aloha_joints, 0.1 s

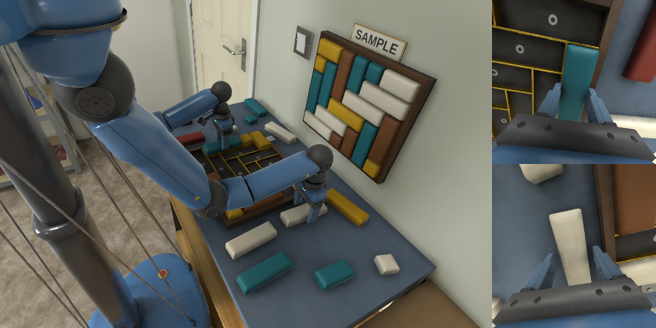R joints 5 21 83 0 -104 -2, 561 -254 30, 0 0 -100, 4 100 0, 70. L joints -8 5 109 0 -114 9, 450 165 49, 0 0 -100, -2 100 0, 48. Torso joints 845. Base. Camera 99 -677 741, 36 66 -66, 89 -45 4
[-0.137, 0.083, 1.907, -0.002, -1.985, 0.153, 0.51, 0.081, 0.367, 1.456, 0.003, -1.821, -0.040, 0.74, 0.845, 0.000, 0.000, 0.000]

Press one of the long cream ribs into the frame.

[-0.135, 0.078, 1.889, 0.000, -1.965, 0.152, 0.40, 0.081, 0.370, 1.453, 0.003, -1.821, -0.040, 0.32, 0.845, 0.000, 0.000, 0.000]
